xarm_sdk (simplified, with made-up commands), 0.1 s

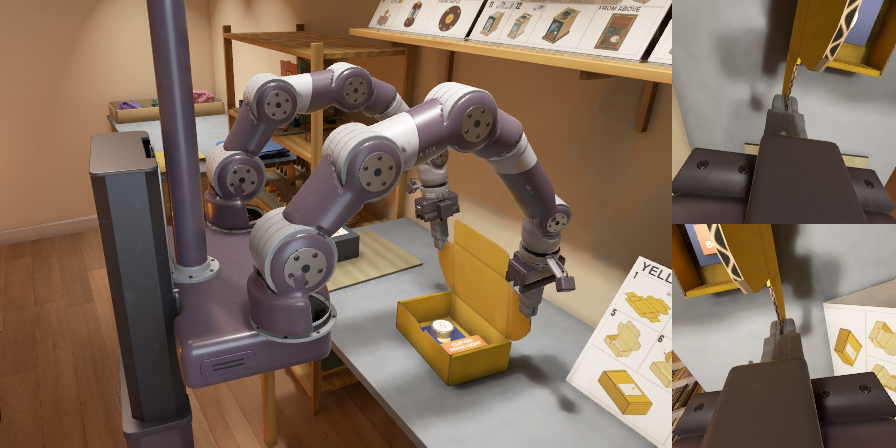R 555 -150 188, 13 13 -98, 99 2 14, 2. L 551 163 189, 14 -14 -98, -99 -1 -14, 2. Base. Camera -136 -837 756, 35 85 -40, 93 -37 2
right.set_servo_cartesian([554.6, -150.2, 188.4, 172.0, -7.4, 92.1])
right.set_gripper_position(18)
left.set_servo_cartesian([550.9, 162.5, 188.8, -171.9, -8.2, -90.3])
left.set_gripper_position(18)
base.move(0.0, 0.0, 0.0)

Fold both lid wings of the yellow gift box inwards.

right.set_servo_cartesian([546.5, -149.7, 186.2, 171.8, -8.5, 84.2])
right.set_gripper_position(1)
left.set_servo_cartesian([545.7, 160.3, 187.7, -171.6, -9.2, -83.3])
left.set_gripper_position(0)
base.move(0.1, 0.0, 0.0)
